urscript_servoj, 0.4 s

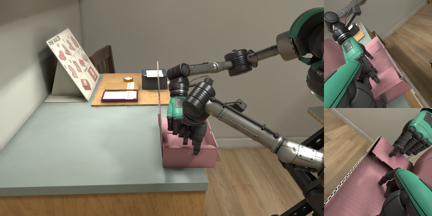R joints 64 33 -62 84 90 -70 -50, 509 -44 866, 0 1 -100, 0 100 1, 50, tips 14 2 124, 15 91 125, 6 43 72, -10 40 65, -22 39 59. L joints 50 35 -38 93 87 -84 -53, 490 98 912, 1 -8 -100, 1 100 -8, 19, tips 15 -25 123, 15 -73 125, 6 -44 72, -10 -40 64, -21 -39 57. Torso joints 253. Base. Camera 609 907 1347, -3 -93 -36, -100 3 1
servoj([1.1167, 0.5725, -1.0855, 1.4722, 1.5728, -1.2150, -0.8738]) # right
rq_move(121) # right
set_thumb([0.014, 0.002, 0.124]) # right
set_index([0.015, 0.091, 0.125]) # right
set_middle([0.006, 0.043, 0.072]) # right
set_ring([-0.010, 0.040, 0.065]) # right
set_little([-0.022, 0.039, 0.059]) # right
servoj([0.8797, 0.6189, -0.6617, 1.6260, 1.5114, -1.4598, -0.9255]) # left
rq_move(205) # left
set_thumb([0.015, -0.025, 0.123]) # left
set_index([0.015, -0.073, 0.125]) # left
set_middle([0.006, -0.044, 0.072]) # left
set_ring([-0.010, -0.040, 0.064]) # left
set_little([-0.021, -0.039, 0.057]) # left
set_torso([0.253])
set_base([0.000, 0.000, 0.0000])

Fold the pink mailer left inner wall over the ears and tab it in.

servoj([1.1021, 0.5661, -1.0944, 1.4492, 1.5694, -1.2066, -0.8932]) # right
rq_move(130) # right
set_thumb([0.015, 0.004, 0.124]) # right
set_index([0.015, 0.089, 0.126]) # right
set_little([-0.021, 0.039, 0.059]) # right
servoj([0.9981, 0.5486, -0.8292, 1.5985, 1.3064, -1.5593, -0.7988]) # left
rq_move(184) # left
set_thumb([0.015, -0.017, 0.125]) # left
set_index([0.015, -0.075, 0.125]) # left
set_middle([0.006, -0.044, 0.073]) # left
set_ring([-0.010, -0.040, 0.065]) # left
set_little([-0.021, -0.039, 0.059]) # left
set_base([0.000, 0.000, 0.0002])
